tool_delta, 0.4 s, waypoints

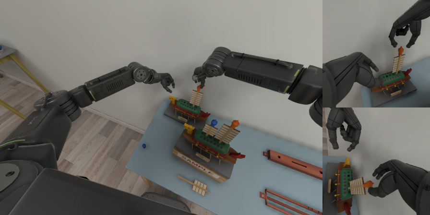R 181 428 475, 16 99 1, -23 2 97, 30, tips 12 18 104, 20 61 105, 5 61 105, -8 34 55, -18 34 50. L 52 466 479, 54 81 -24, -47 5 -88, 11, tips 13 -22 104, 13 -56 105, 5 -37 62, -8 -34 55, -18 -33 50. Base. Head 15 52. Camera 715, 0 79 61, 100 0 0

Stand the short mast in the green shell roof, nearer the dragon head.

R499500484500500500501t500500500i500500500m500500500r500500500l500499500 L500501500500500500501t500500500i500500500m500501500r500500500l500500500 B500500500
